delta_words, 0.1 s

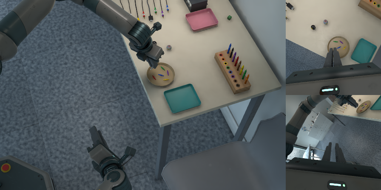R -139 1311 639, -33 42 85, 54 82 -19, 16. L 66 1473 1033, 23 96 16, 82 -11 -56, 5. Camera 1540, 1 86 51, 100 -1 0

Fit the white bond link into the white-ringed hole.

R left 6 down 6 away 24 tipaway 2 cw 4 tipleft 12 L left 35 up 44 near 37 tipnear 17 cw 4 tipright 5 close 4
